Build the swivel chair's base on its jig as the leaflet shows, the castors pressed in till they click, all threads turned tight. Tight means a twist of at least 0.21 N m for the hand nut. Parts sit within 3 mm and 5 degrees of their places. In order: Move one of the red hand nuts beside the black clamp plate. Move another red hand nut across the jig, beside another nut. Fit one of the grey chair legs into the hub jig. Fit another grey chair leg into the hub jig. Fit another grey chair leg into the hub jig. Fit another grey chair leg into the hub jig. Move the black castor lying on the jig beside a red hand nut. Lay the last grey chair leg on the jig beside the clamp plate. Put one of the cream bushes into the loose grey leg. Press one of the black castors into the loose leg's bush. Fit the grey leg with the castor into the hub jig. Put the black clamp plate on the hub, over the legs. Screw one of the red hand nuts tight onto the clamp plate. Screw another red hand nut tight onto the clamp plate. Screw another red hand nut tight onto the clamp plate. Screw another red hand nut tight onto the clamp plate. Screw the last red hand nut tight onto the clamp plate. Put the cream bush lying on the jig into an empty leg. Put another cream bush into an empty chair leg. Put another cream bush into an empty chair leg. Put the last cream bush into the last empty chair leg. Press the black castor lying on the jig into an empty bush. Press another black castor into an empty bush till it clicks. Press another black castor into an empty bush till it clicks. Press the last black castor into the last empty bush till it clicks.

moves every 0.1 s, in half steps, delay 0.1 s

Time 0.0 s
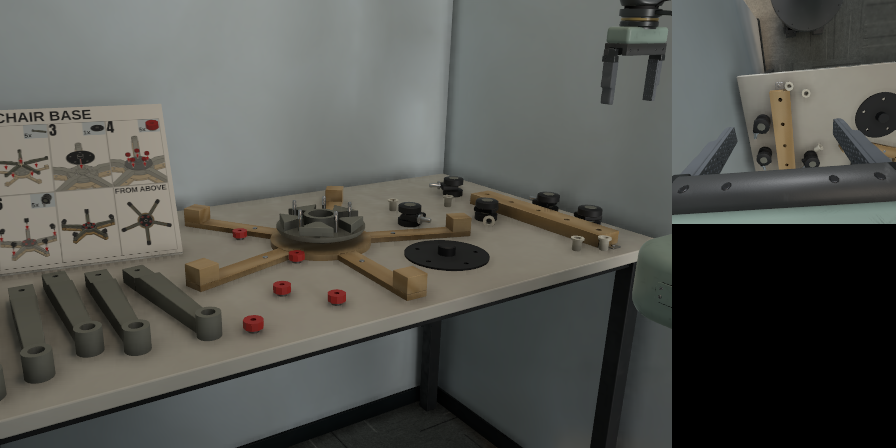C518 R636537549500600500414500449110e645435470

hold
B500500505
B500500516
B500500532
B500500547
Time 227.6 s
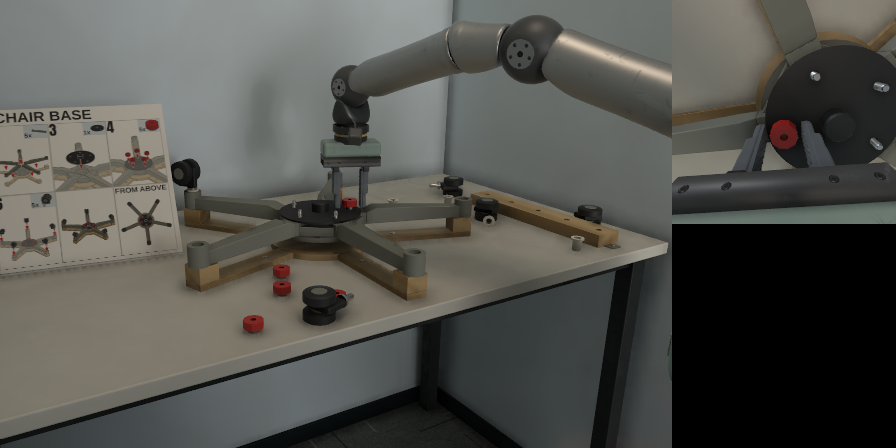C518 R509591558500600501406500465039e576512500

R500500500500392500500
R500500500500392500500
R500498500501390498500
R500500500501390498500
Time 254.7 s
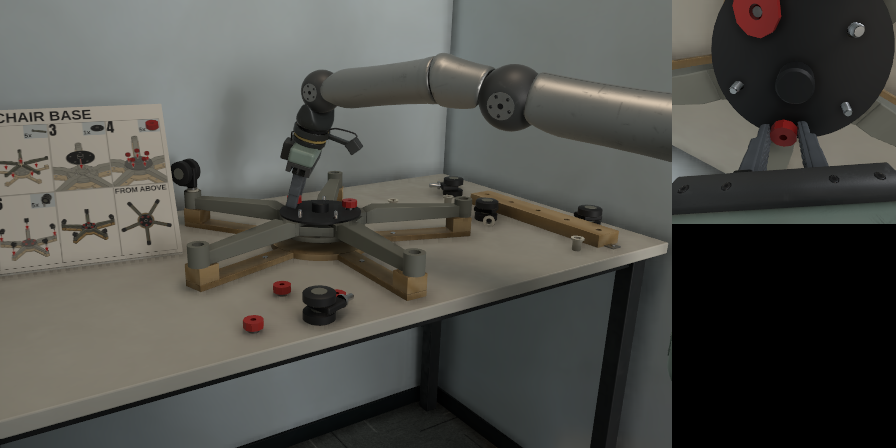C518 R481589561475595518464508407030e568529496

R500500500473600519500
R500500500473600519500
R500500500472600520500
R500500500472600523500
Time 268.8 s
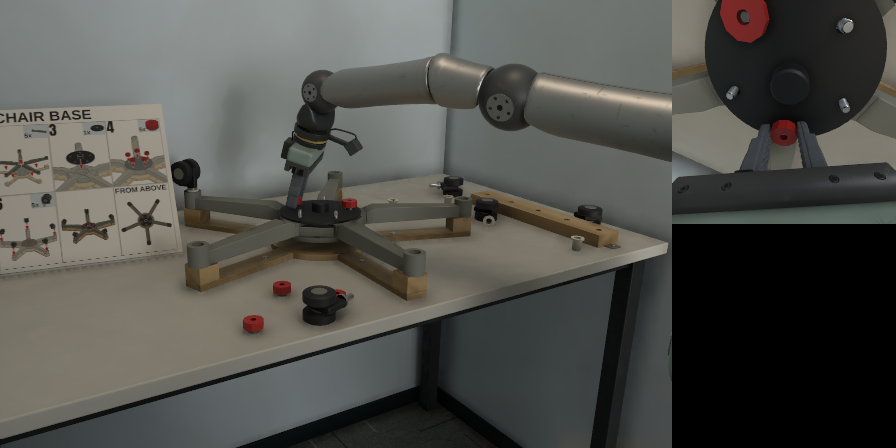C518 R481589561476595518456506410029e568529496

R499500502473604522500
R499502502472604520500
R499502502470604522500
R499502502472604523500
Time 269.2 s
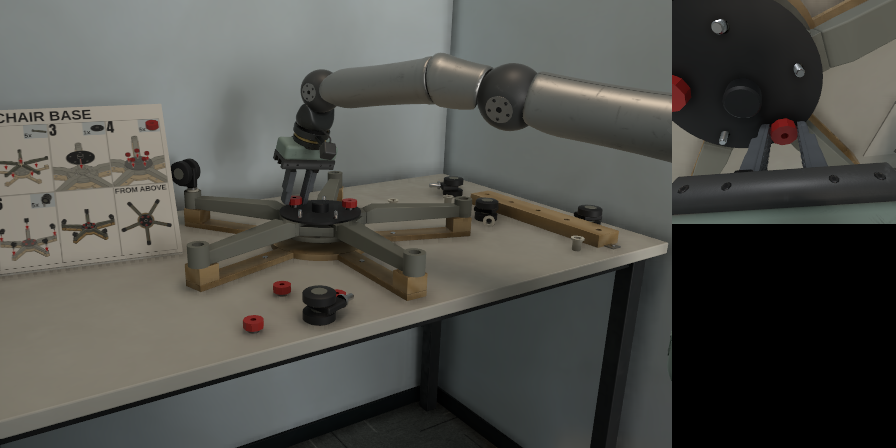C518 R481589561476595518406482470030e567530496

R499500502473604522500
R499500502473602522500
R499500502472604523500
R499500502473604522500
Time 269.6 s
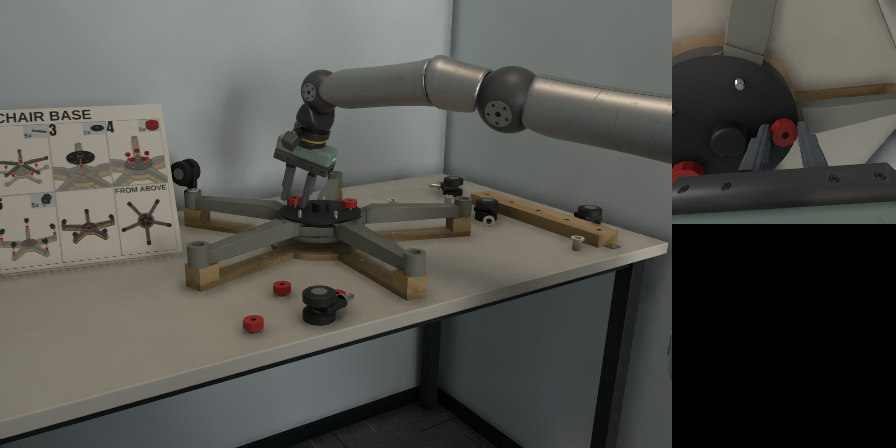C518 R481589561475595518419470550030e567530495

R499500502474604520500
R499500502474604520500
R499500502473602522500
R499500502473602522500
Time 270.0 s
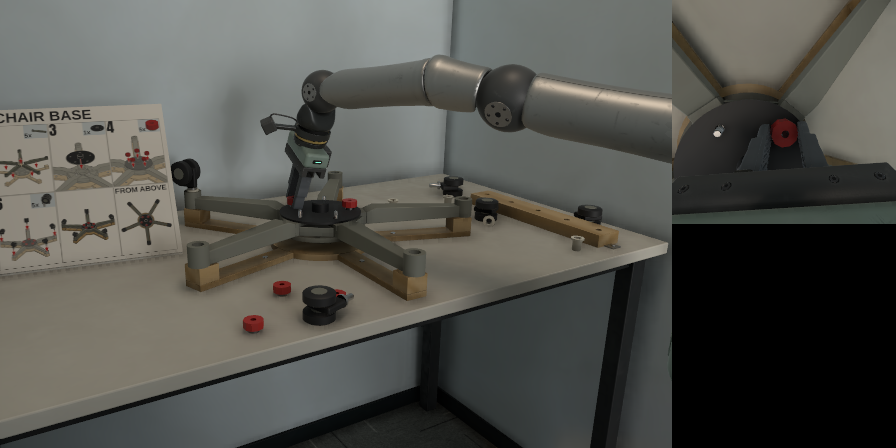C518 R481589561475595518484478596030e567529494

R499498502473604519500
R499498502474596517500
R499500502485560511500
R499500502496522505500
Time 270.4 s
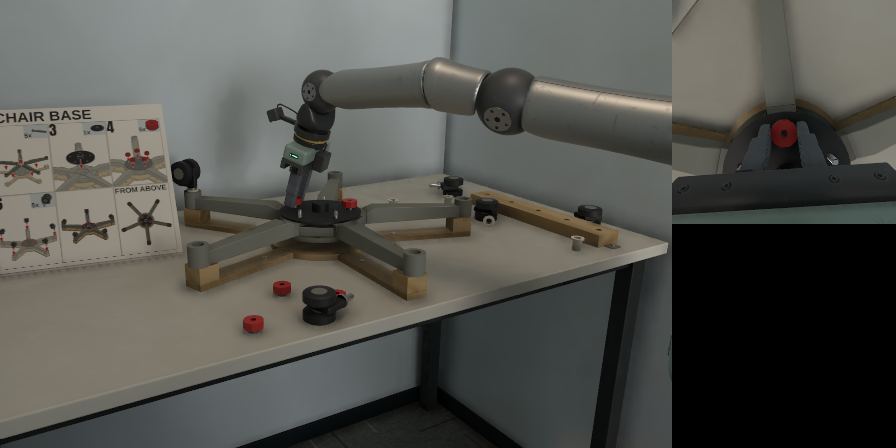C518 R481589561475595517546496589028e567531495

hold
hold
R499500502502498501511
hold
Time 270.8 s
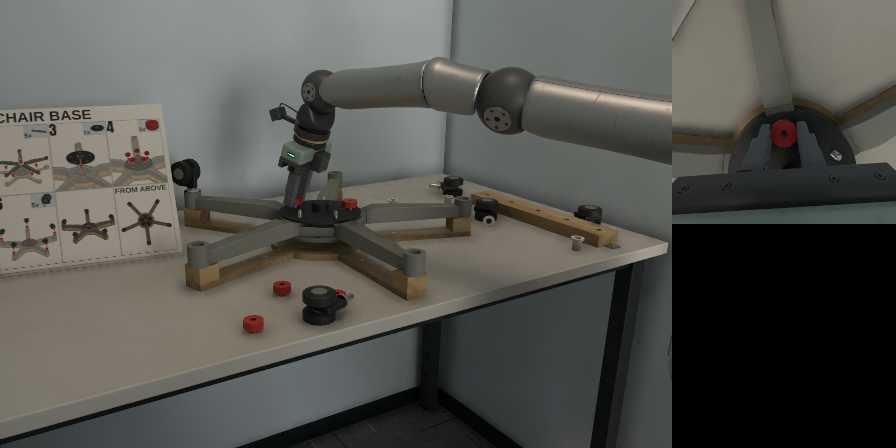C518 R481589561475595518550496587039e567530494

hold
hold
R500500500501494498500
R500500500511456491500
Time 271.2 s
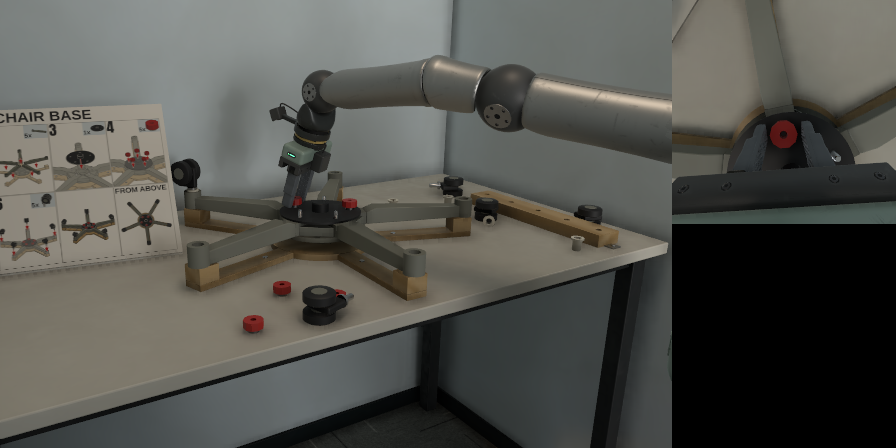C518 R481589561475595518548496588039e567530494

R500500500522416484500
R500500500527400481500
R500498500527398481500
R500502500526396480500
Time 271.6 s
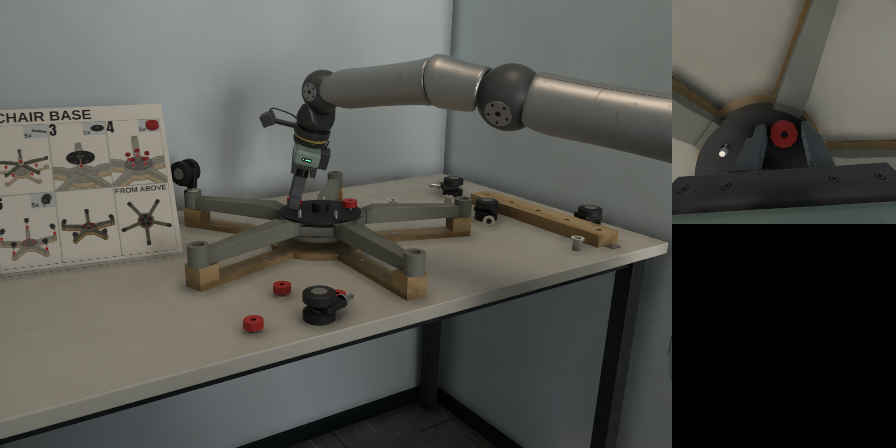C518 R481589561475595518478476595039e567529494

R502500501526396480500
R500500500528396480500
R500502500527396481500
R500500500527398481500
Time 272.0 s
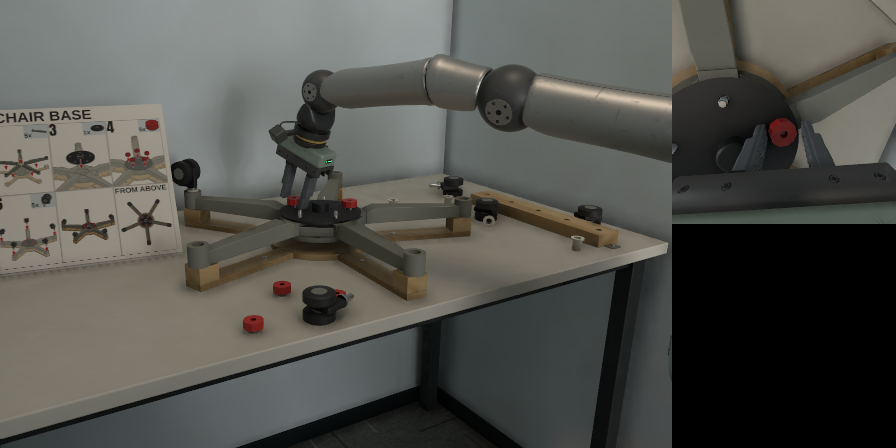C518 R481589561475595518415469543039e567530496

R502502501528398480500e495498496
R500502500528396480500
R498500499527396481500
R502500501526396480500
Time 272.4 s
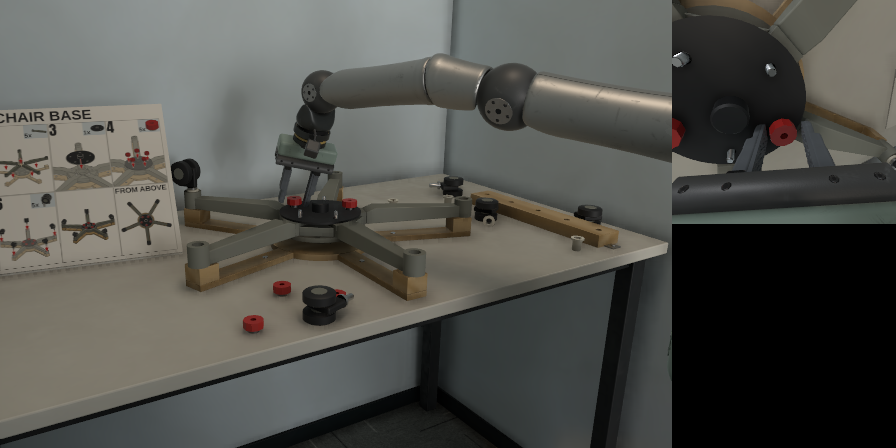C518 R481589561475595518409483463039e567529495

R500498500527396478500
R500500500528398480500
R500500500527398481500
R500500500527396481500
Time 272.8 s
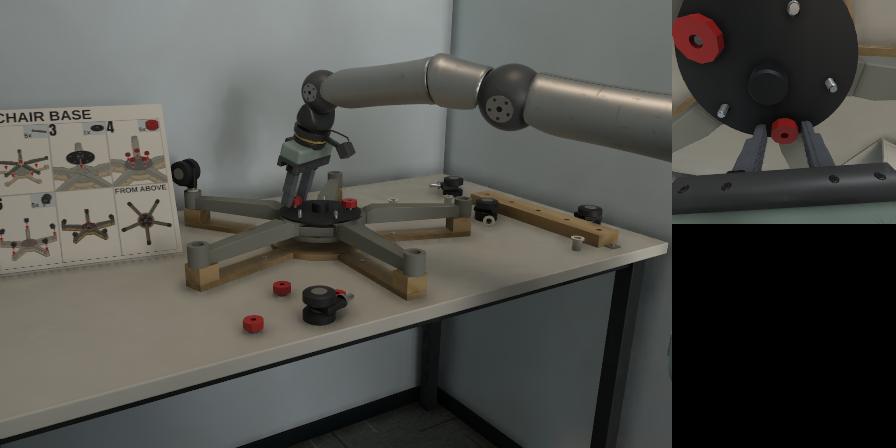C518 R481589561475595518462508408039e568530496

R500502500527396481500
R498498499527396481500
R500500500528398480500
R502500501528398480500
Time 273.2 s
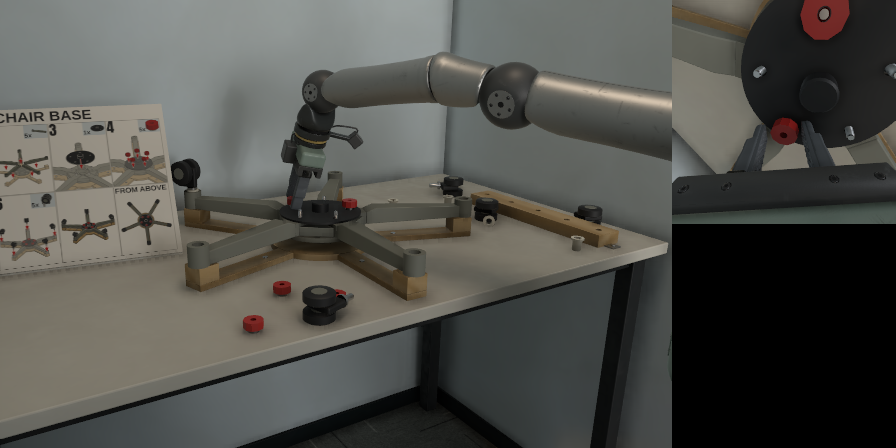C518 R481589561475595518541528413039e568529497

R502502501527396478500
R500502500526396480500
R500500500526404483500
R502500501516442490461
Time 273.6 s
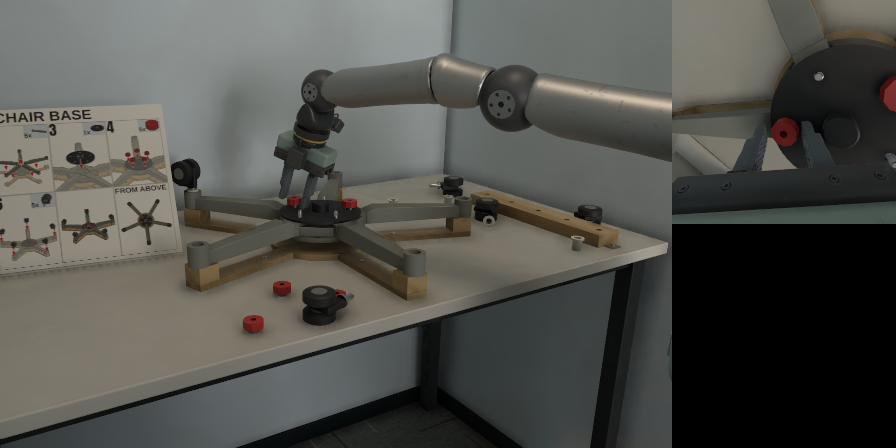C518 R481589561475595518592529474039e569529497

R500500503505480497500
R499500502
hold
R499500502495526506500
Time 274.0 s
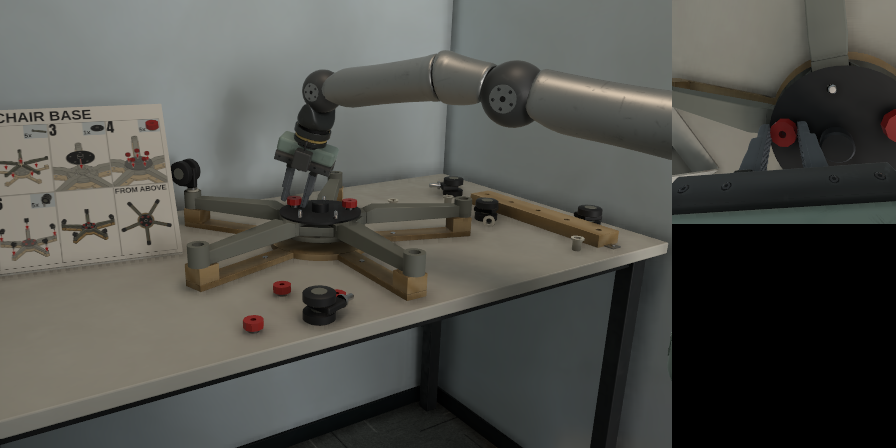C518 R481589561475595518595528483030e569529497

R499500502484568512500
R499500502476596519500
R499500502473602522500
R499500502473604522500
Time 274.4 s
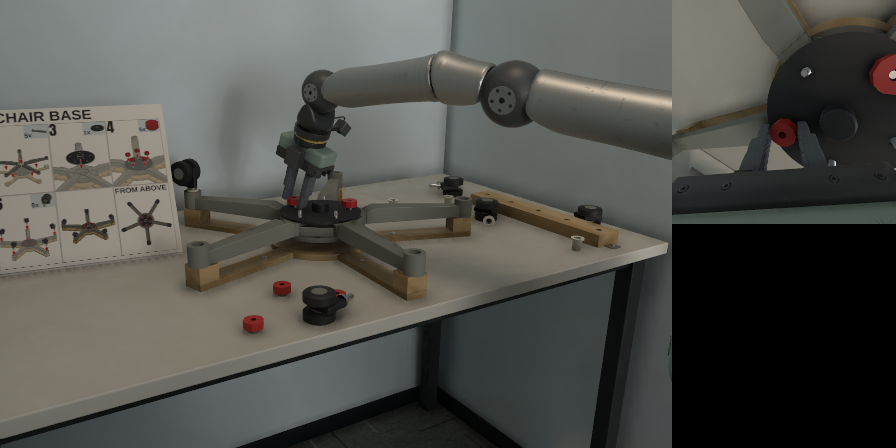C518 R481589561475595518561530427030e569528497

R499500502472604520500
R499500502472604520500
R499500502473604519500
R499498502474604520500
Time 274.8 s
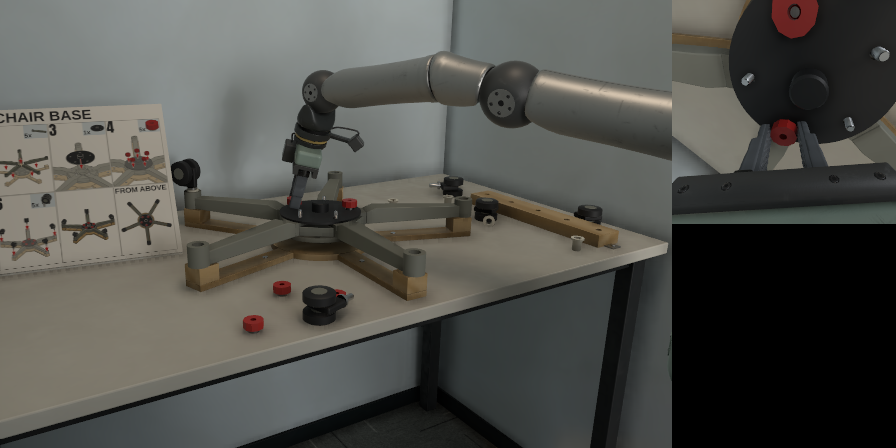C518 R481590561476595518485515402029e568530496

R499498502473604522500
R499498502473604522500
R499500502473604519500
R499500502472604520500
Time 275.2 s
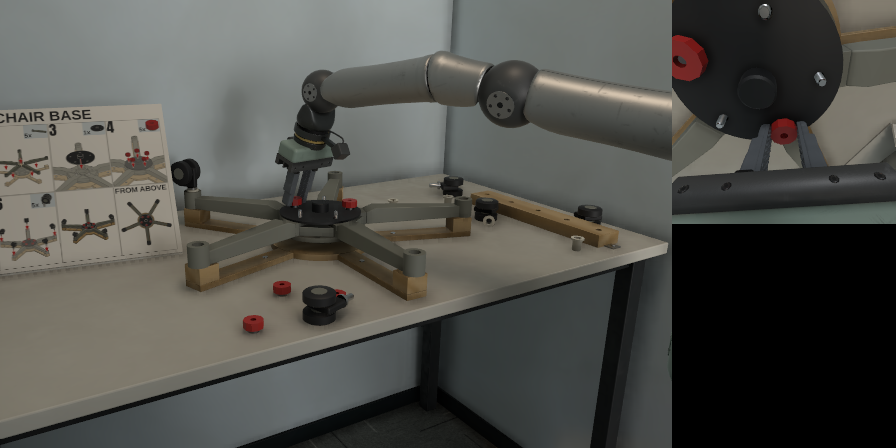C518 R481589561476595519419491443029e568530496

R499500502472602523500
R499502502472604523500
R499502502472604523500
R497502500473604522500
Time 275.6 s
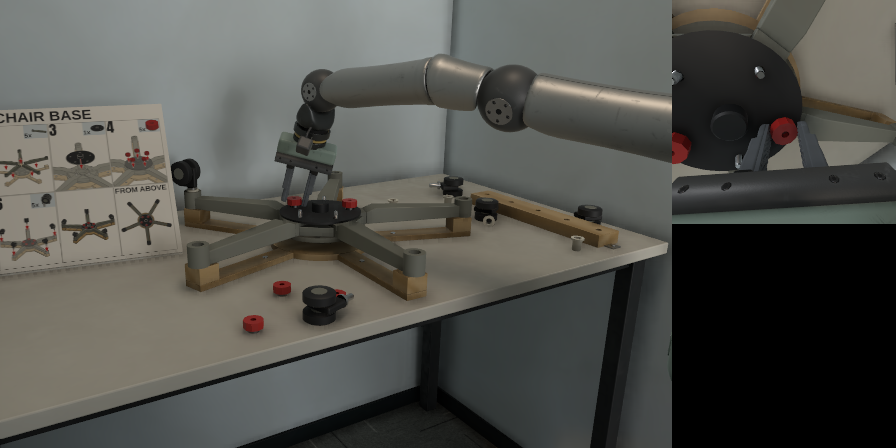C518 R481589561476595518404474511030e567530496

R497502500473604522500
R497500500473604522500
R497500500473604522500
R496500502474602520500
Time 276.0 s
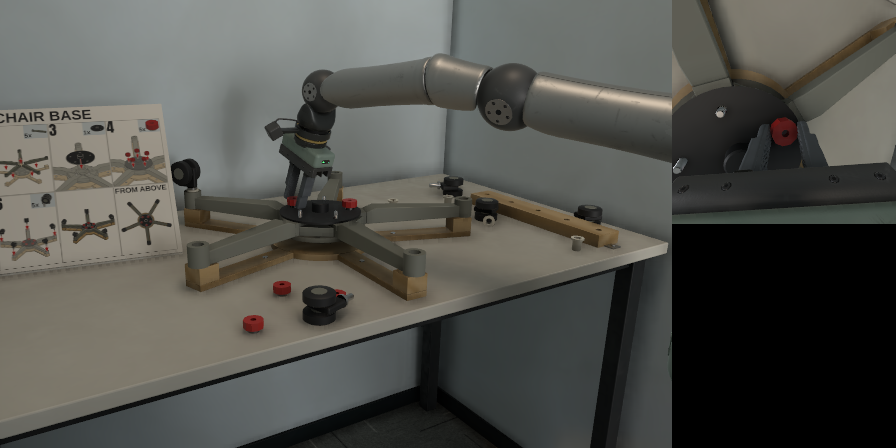C518 R482589561475595518456472586030e567529494

R496500502474602520500
R496500502473604522500
R496498502473604522500
R497500503480580517500
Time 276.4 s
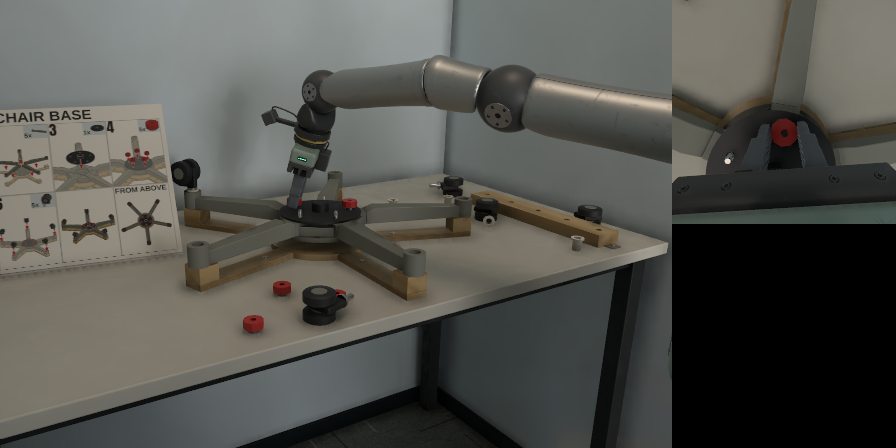C518 R481589561475595518535492593029e567530495

R499500502491538508500
hold
hold
R499500502502498501511
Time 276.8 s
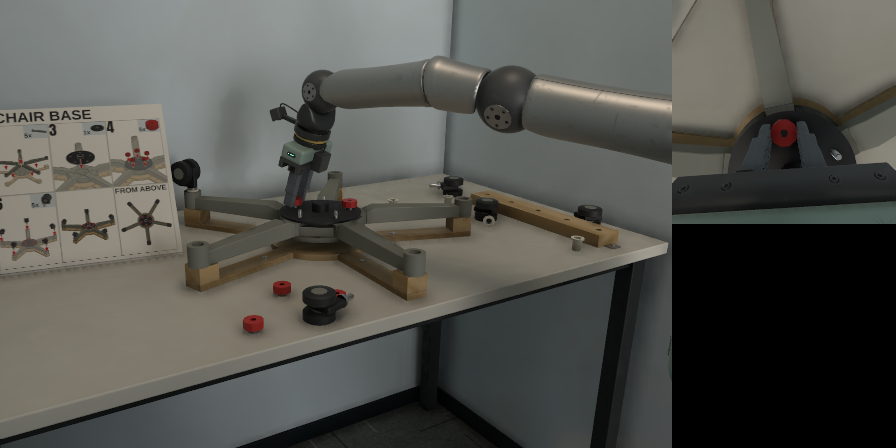C518 R481589561475595518550497586028e567530494

hold
hold
hold
R498500499501492498500
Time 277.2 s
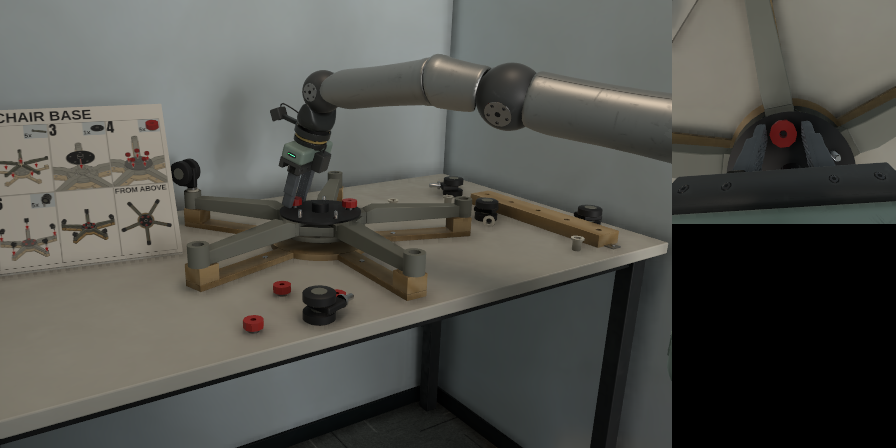C518 R481589561475595518550497587039e567529494

R498500499511456491500
R500500500523418483500
R502500501527400481500
R500498500527396481500e497500500
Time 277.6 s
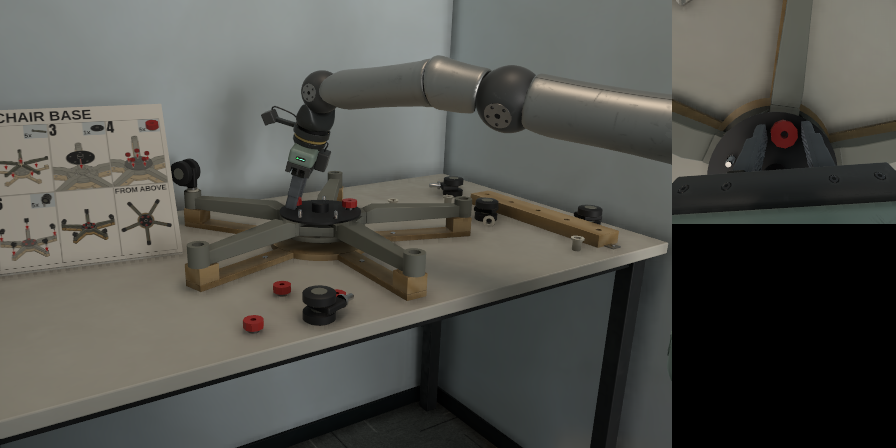C518 R481589561475595518498481598039e567530494

R502500501526396480500
R500500500527396481500
R502500501527398481500
R500502500528398480500
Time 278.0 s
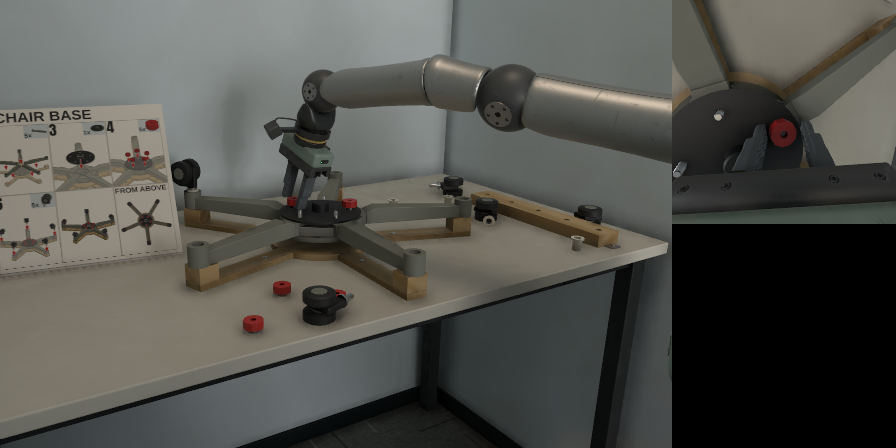C518 R481589561475595518427469561039e567529495

R500502500528396480500
R502502501526396480500
R500502503526396480500
R500500500528398480500
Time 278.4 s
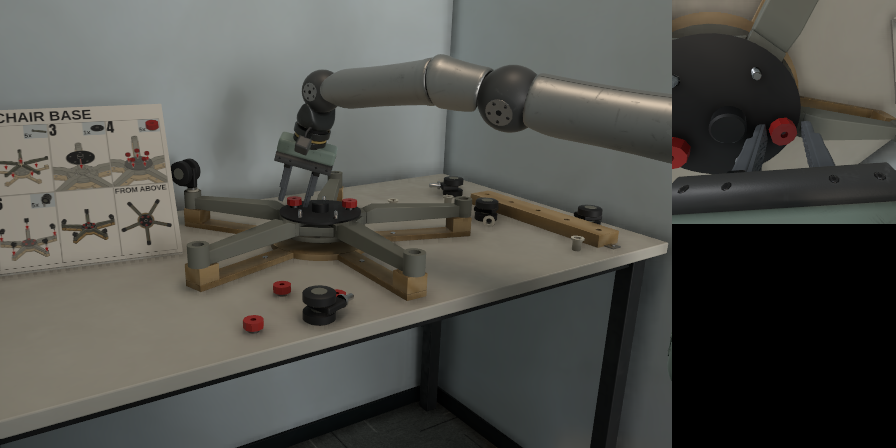C518 R481589561475595518404478483039e568531496

R500500500527398481500
R500500500527396481500
R502502501528396480500
R500496497528396480500
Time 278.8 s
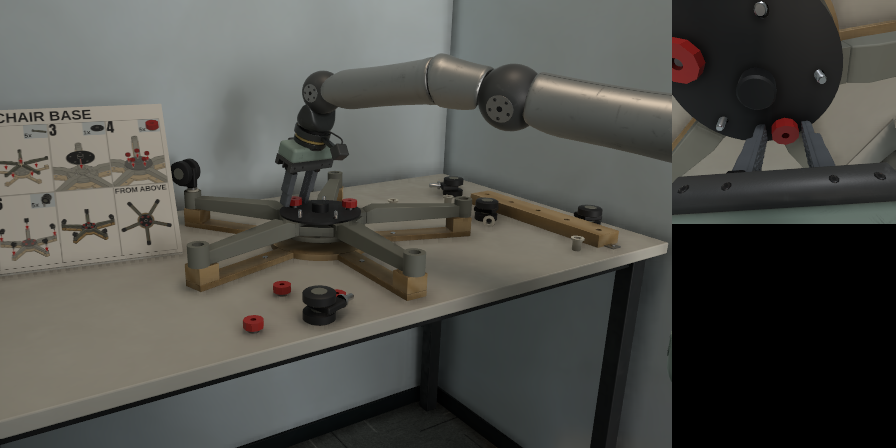C518 R481590561475595518437498423039e568530496

R500498500527398481500
R499500502527398481500
R498500499527396478500
R500502500527396478500
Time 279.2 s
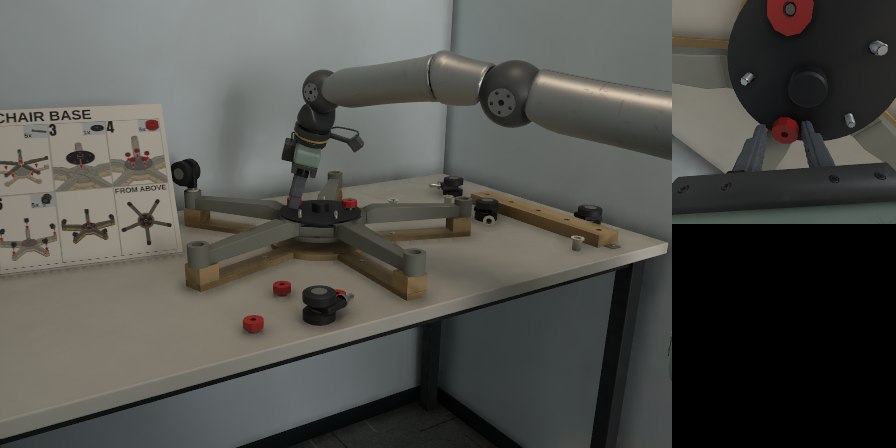C518 R481589561475595518522524405039e568530497

R502500501527396481500
R502500501527398481500
R500502503527398481500
R499500502526404483500
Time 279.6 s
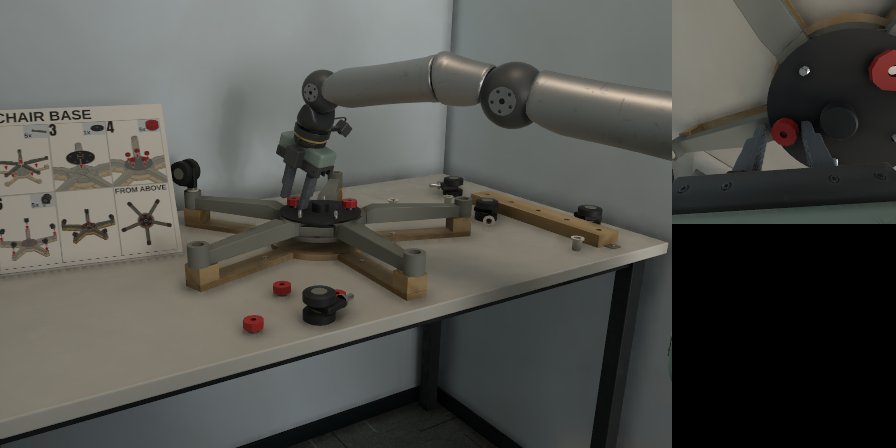C518 R481589561475595518585531456039e569529497

R500500500516440488500
R500502500
hold
R500500500500500500461
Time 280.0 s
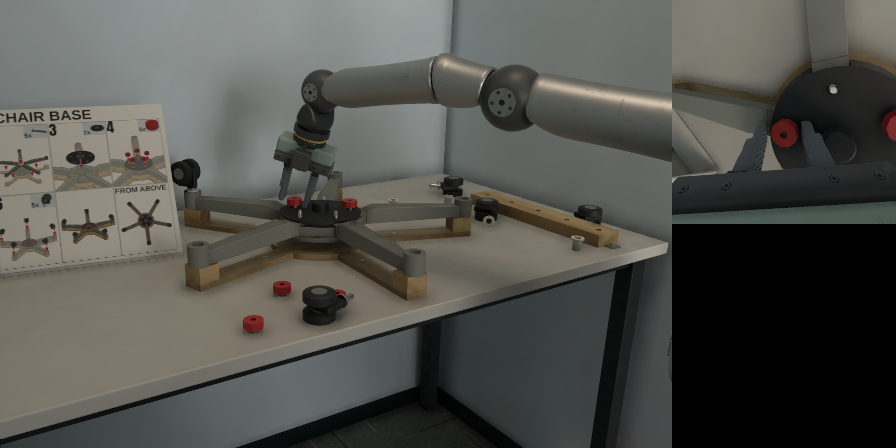C518 R481589561475595518594528482039e569530498

hold
hold
R497500500
R497500500499508504500
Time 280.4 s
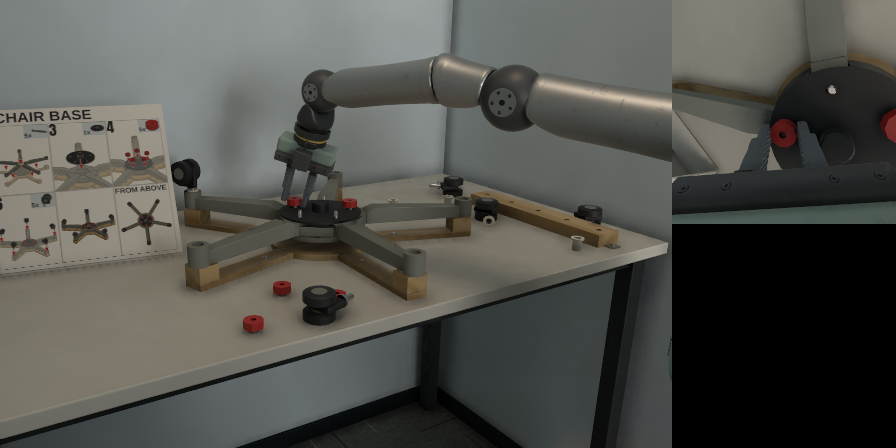C518 R481589561476595518595527483030e569530498

R497500500489542509500
R497500500478580516500
R497500500474596520500
R497500500476600521500
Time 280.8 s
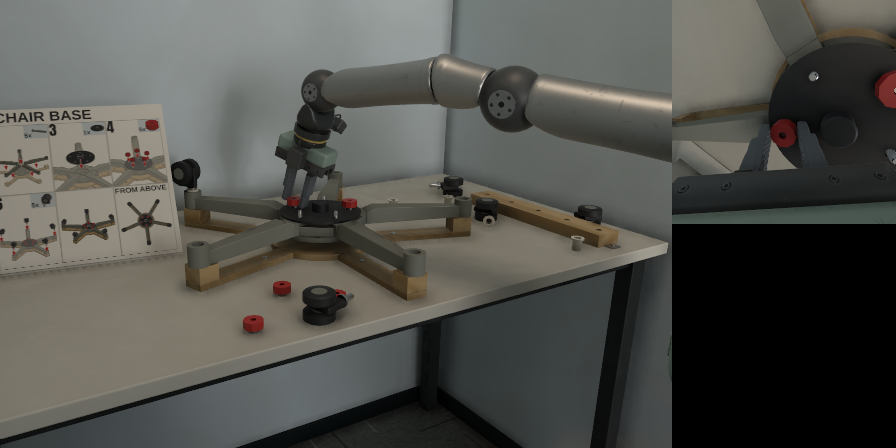C518 R482589561476595518571530436030e569530497

R497500500474600520500
R496500502474600520500
R496498502473600522500
R496498502473600522500
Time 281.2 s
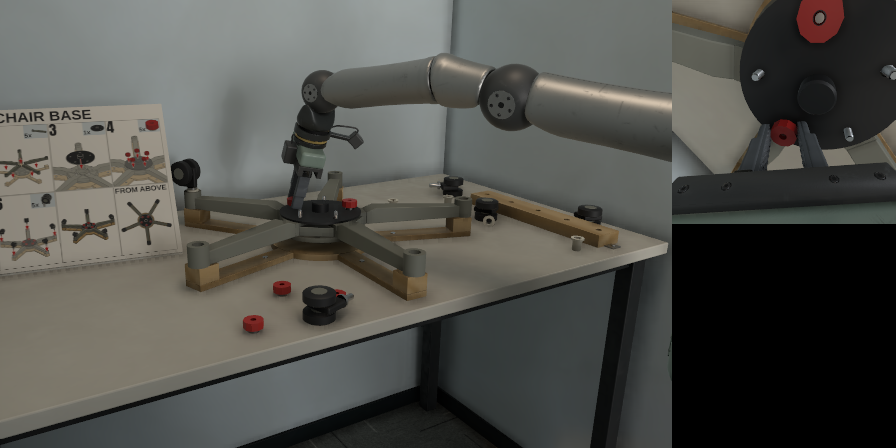C518 R482590561476595518501519402030e568529497

R496498502474600520500
R496498502474600520500
R497500503474600520500
R499500502474600520500
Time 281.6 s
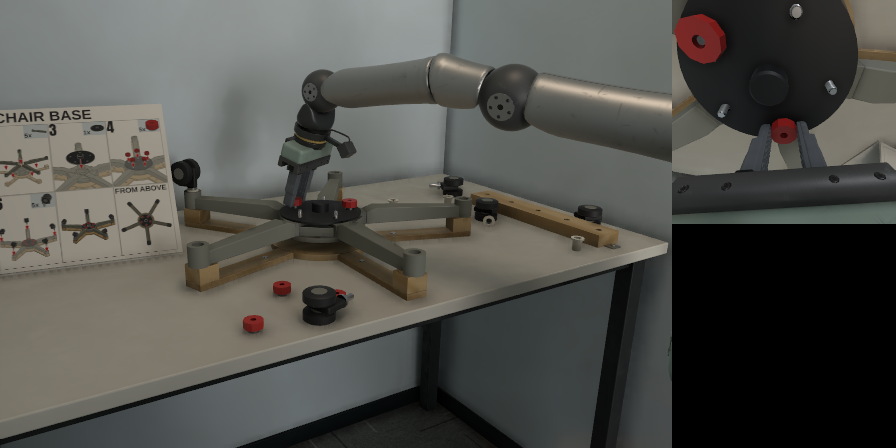C518 R481589561476595518431496427029e568530496

R499500502473602522500e492498493
R499500502473602522500
R499502502473598522500
R497502500473598522500
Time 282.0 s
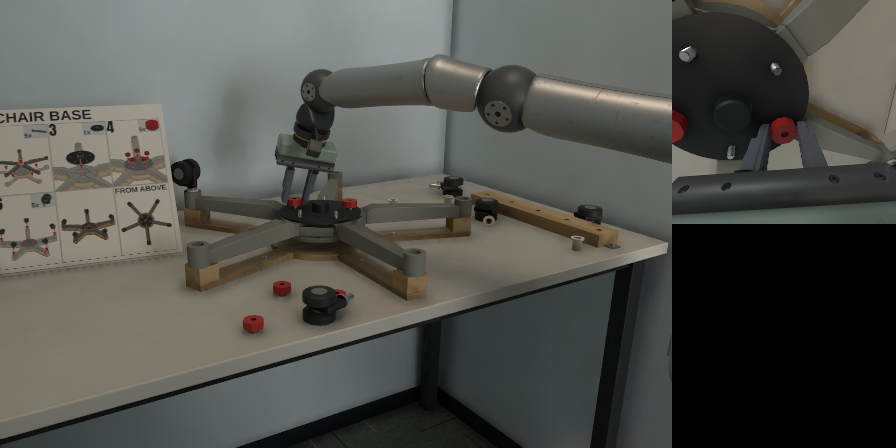C518 R481589561476595518403476498030e567530495

R497502500473600522500
R496502502473600522500
R496502502474600520500
R496502502474600520500
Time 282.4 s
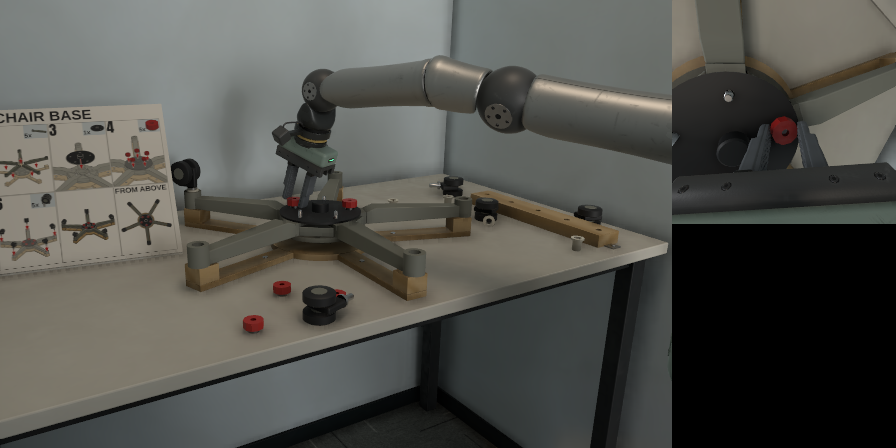C518 R482589561476595518434471569030e567531495

R496502502476600521500
R497502503477594520500
R497500503485560514500
hold
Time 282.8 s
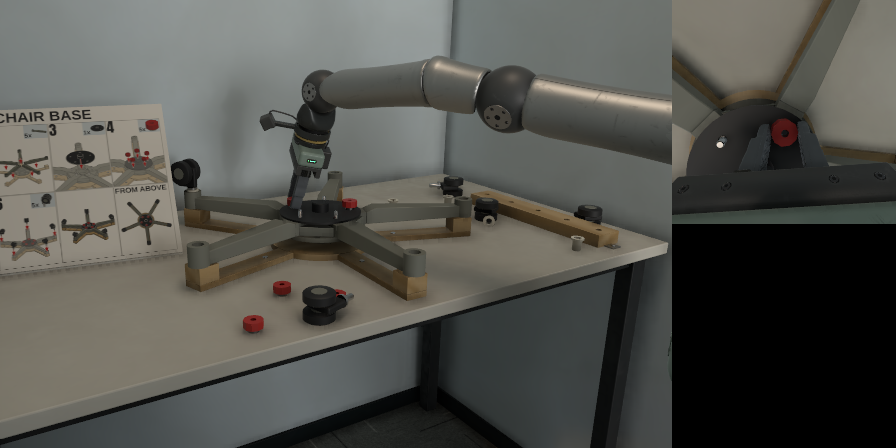C518 R481589561475595518491480598030e567530494

hold
hold
R499500502492534506500
R499500502485562511500
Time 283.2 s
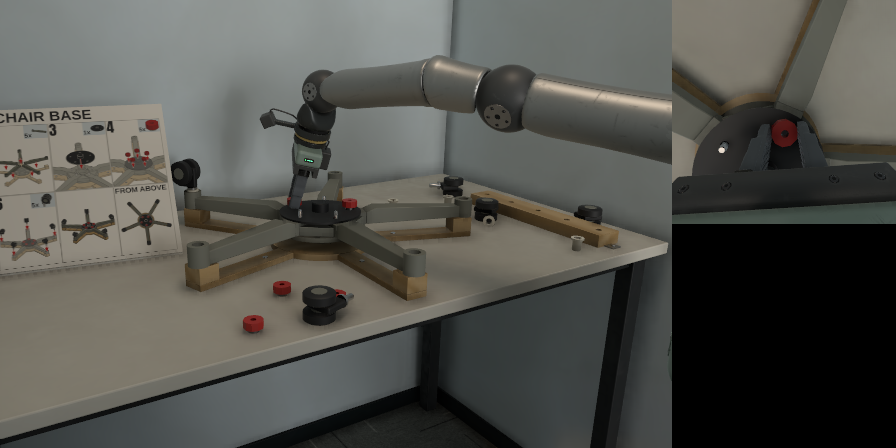C518 R481589561475595517496481598030e567530494

R499500502489546509500
hold
hold
hold
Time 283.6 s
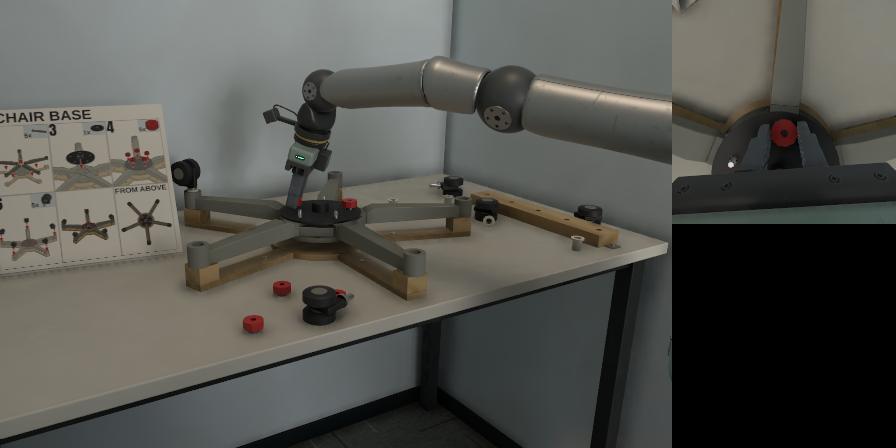C518 R481589561475595517523489597030e567530494

hold
R499502502493534505500
R499502502485562511500
R499502502489544509500
R499502502497516503500
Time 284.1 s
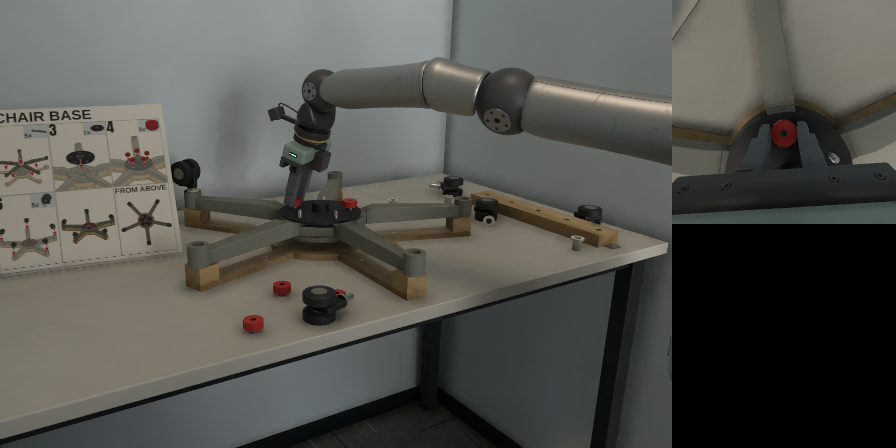C518 R481589561475595517550497587028e567531494

hold
hold
R499502502500502500521
hold
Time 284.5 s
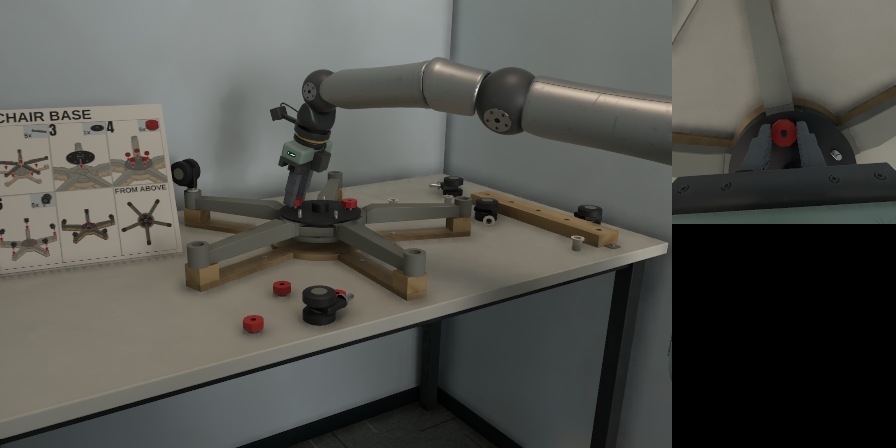C518 R481589561475595517551498586039e567531495

hold
hold
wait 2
R501488498
R503478497501498498500
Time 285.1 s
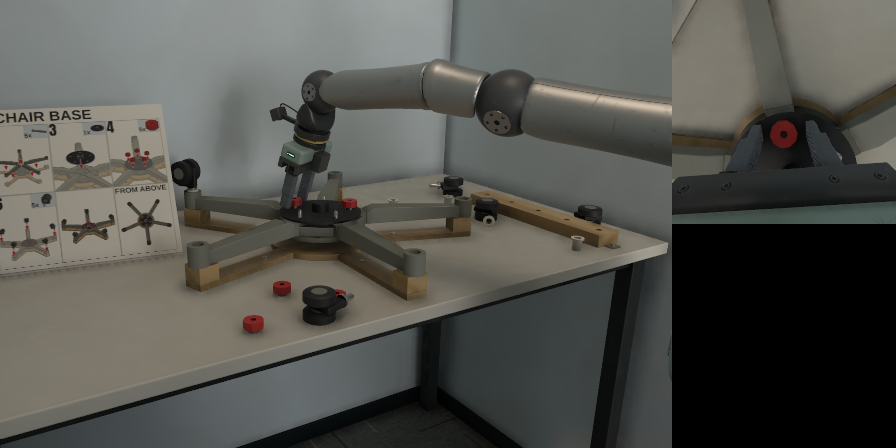C518 R481589561475595518551497586049e567531494

R505470486503490497500
R508470473504480495504
R515476447506462490500
R522492424507442483500
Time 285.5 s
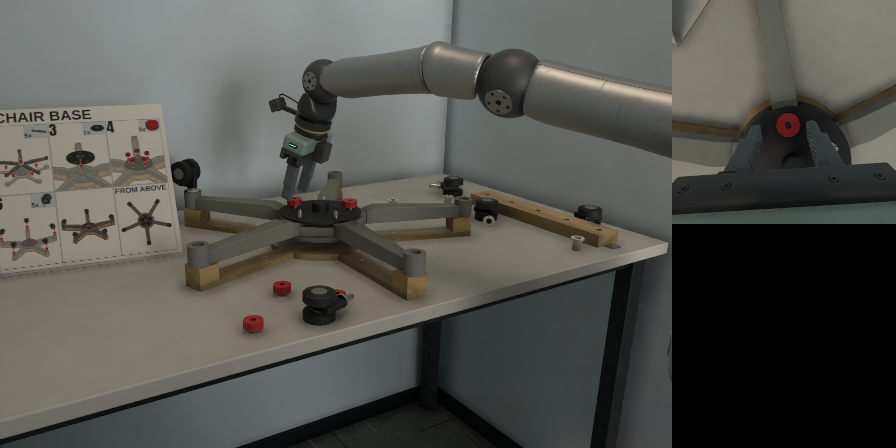C518 R482584558475595518544495590053e566522489

R526502403509428478500e495422424
R529504395510418477500
R530506388509414478500
R531506389506414478500
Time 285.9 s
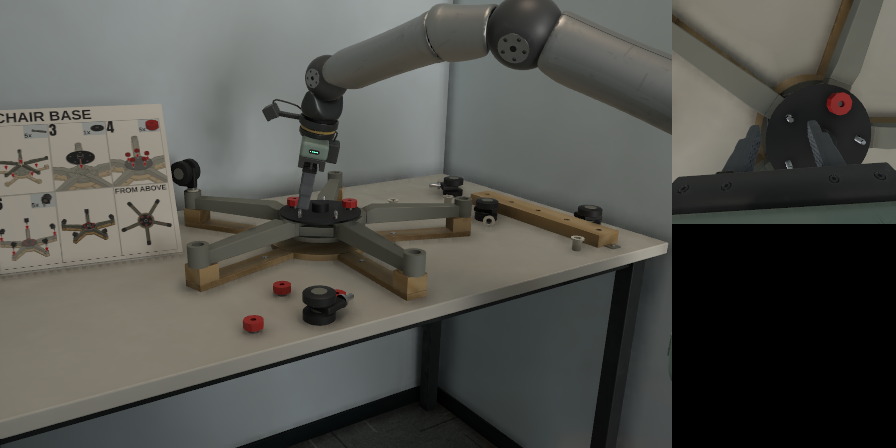C518 R488583535483598512483485597053e566499470

R531506389504412480500
R531506389503412481500
R531506389500412482500
R530506390499412483500
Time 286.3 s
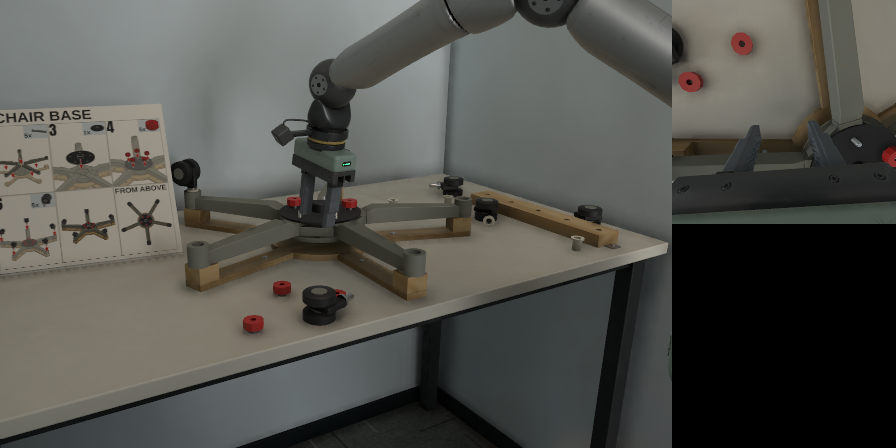C518 R496585510491599507424488564053e570488460

R529506395496416486500
R528504402495424488500
R519502427497442492500
R513502452497462495500
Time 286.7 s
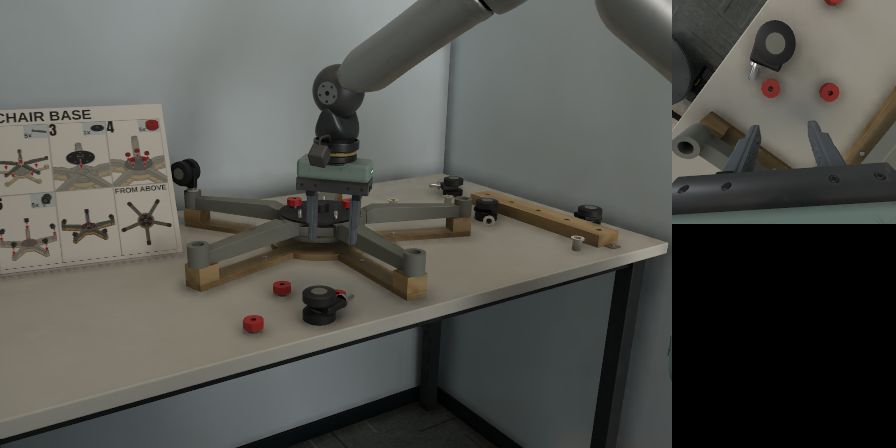C518 R502586487498600501400498508053e575481455

R506502478498482496500
hold
R500500500
hold
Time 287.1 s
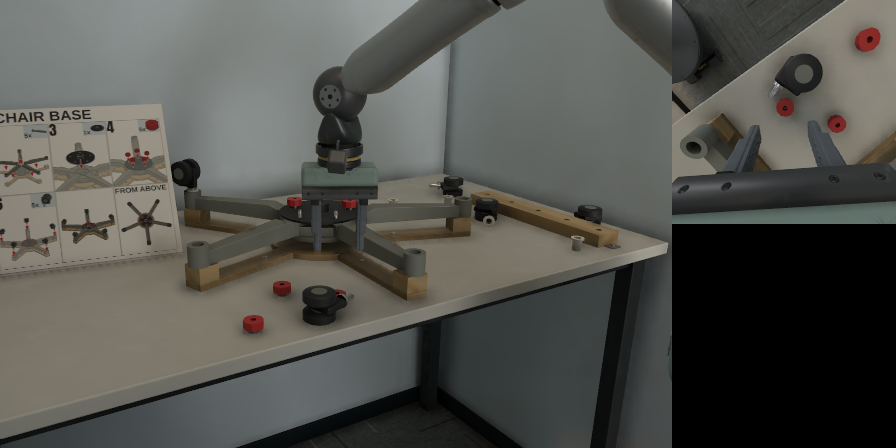C518 R503586483500600501400500496053e575481454

R500502500
R500512500
R500526500
R498548499
R498564499
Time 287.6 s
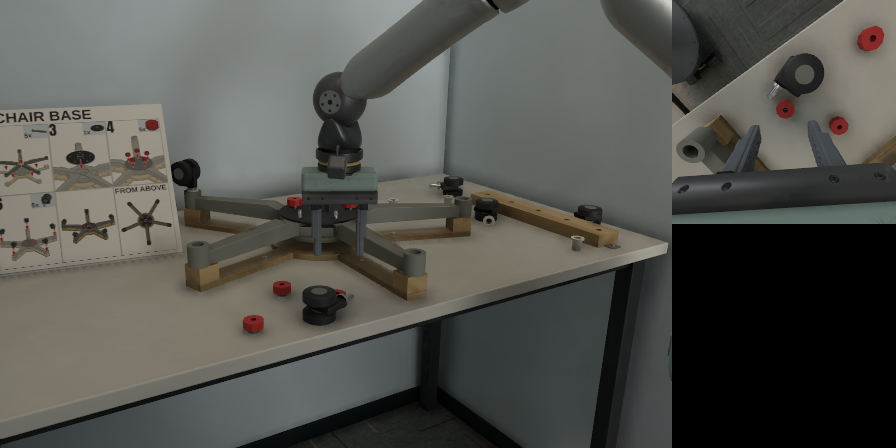C518 R503590483500600501400500496053e573484455

R497564500
R500558500
R500546500
R500534500
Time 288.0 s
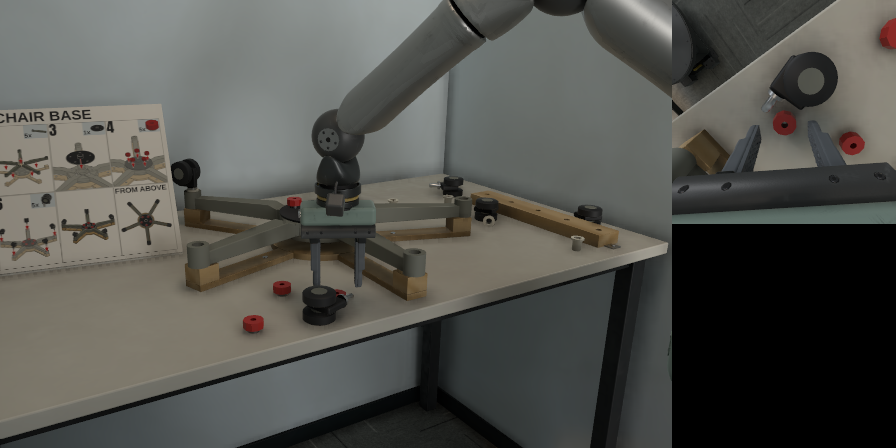C518 R503604483500600500400500496053e568490456

R500522500
R500514500
R500508500
hold
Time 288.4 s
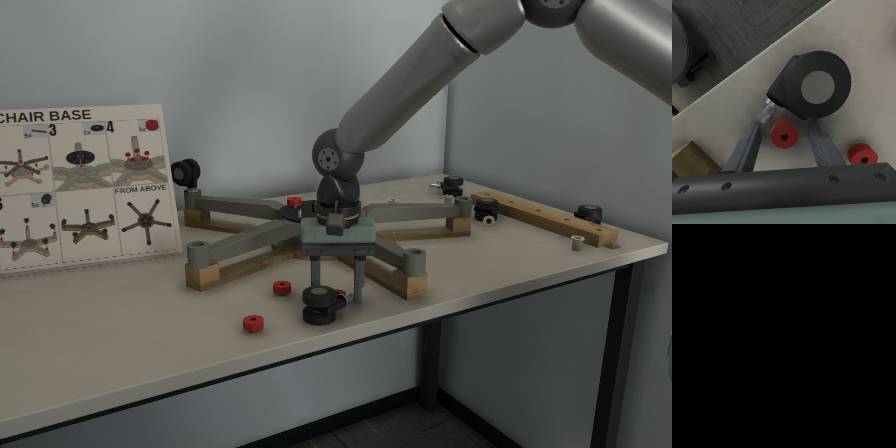C518 R503608483500600500400500496053e567492456

hold
R500500500500500500460
R500500500500500500460
R500500500500500500462
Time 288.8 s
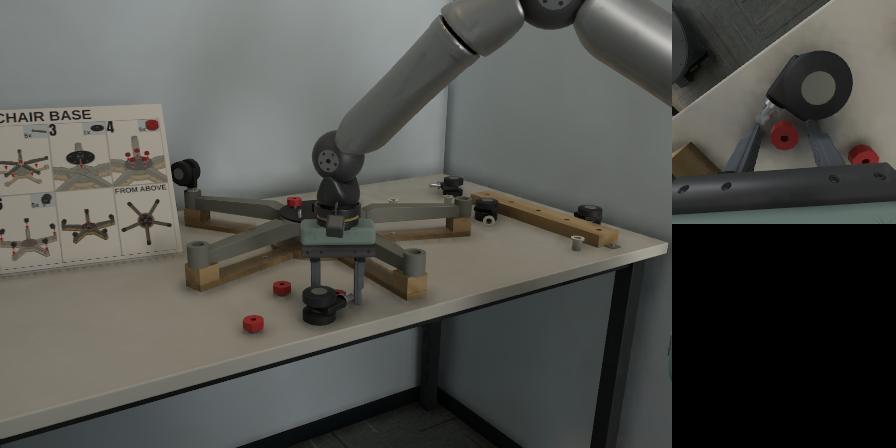C518 R502609483500600500400500496029e567492456

hold
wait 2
R500490500
R500476503500498500500
R501464511500484500500
